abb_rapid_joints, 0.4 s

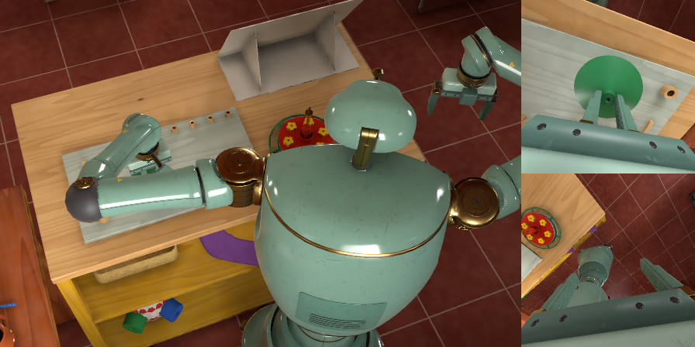R joints 123 57 -82 126 -110 133 -155, 339 -233 1170, 0 -1 -100, 0 -100 1, 110. L joints 92 113 -110 125 100 -81 -111, 239 502 887, 2 0 -100, -53 85 -1, 25. Torso joints 326. Camera -683 128 2393, 54 5 -84, 12 -99 2
T_ROB_R: MoveAbsJ [122.8,57.4,-81.8,126.4,-109.6,132.8,-154.9], vmax, fine, tool0;
T_ROB_R: g_MoveTo 110.0;
T_ROB_L: MoveAbsJ [92.2,112.9,-109.5,125.0,100.1,-80.6,-111.0], vmax, fine, tool0;
T_ROB_L: g_MoveTo 24.8;
Set_torso [325.9];

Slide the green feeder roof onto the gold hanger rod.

T_ROB_R: MoveAbsJ [123.4,57.3,-81.6,126.2,-109.5,133.3,-155.2], vmax, fine, tool0;
T_ROB_L: MoveAbsJ [88.9,113.6,-87.0,132.6,119.8,-100.6,-98.1], vmax, fine, tool0;
T_ROB_L: g_MoveTo 0.0;
Set_torso [322.7];
